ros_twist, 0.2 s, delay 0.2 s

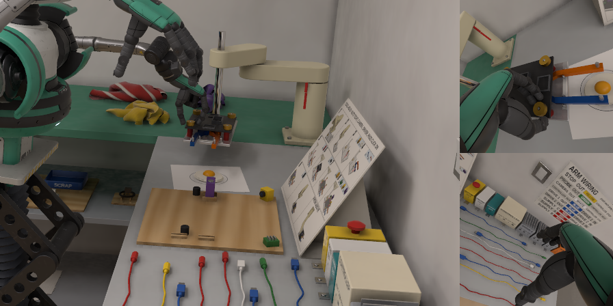R 393 -472 456, 0 0 -100, 100 0 0, 96, tips 15 -12 123, 21 106 124, 4 106 125, -13 107 122, -28 104 102. L 362 429 133, -1 0 -100, -89 -46 0, 29, tips 15 -25 124, 23 -68 125, 6 -68 125, -9 -41 59, -22 -40 53. Base. Camera 566 -1638 713, -4 95 -31, 99 7 8

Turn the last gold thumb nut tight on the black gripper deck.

right_twist: {linear: {x: 0.000, y: 0.000, z: 0.000}, angular: {x: 0.00, y: 0.00, z: 0.00}}
right_gripper: {position: 0.096}
right_thumb: {thumb_x: 0.000, thumb_y: 0.000, thumb_z: 0.000}
right_index: {index_x: 0.000, index_y: 0.000, index_z: 0.000}
right_middle: {middle_x: 0.000, middle_y: 0.000, middle_z: 0.000}
right_ring: {ring_x: 0.000, ring_y: 0.000, ring_z: 0.000}
right_little: {little_x: 0.000, little_y: 0.000, little_z: 0.000}
left_twist: {linear: {x: -0.002, y: 0.000, z: -0.004}, angular: {x: 0.01, y: -0.01, z: 1.97}}
left_gripper: {position: 0.032}
left_thumb: {thumb_x: 0.000, thumb_y: 0.000, thumb_z: 0.000}
left_index: {index_x: 0.000, index_y: 0.000, index_z: 0.000}
left_middle: {middle_x: 0.000, middle_y: 0.001, middle_z: 0.005}
left_ring: {ring_x: -0.003, ring_y: -0.009, ring_z: 0.014}
left_little: {little_x: -0.003, little_y: -0.006, little_z: 0.002}
cmd_vel: {linear: {x: 0.000, y: 0.000}, angular: {z: 0.00}}
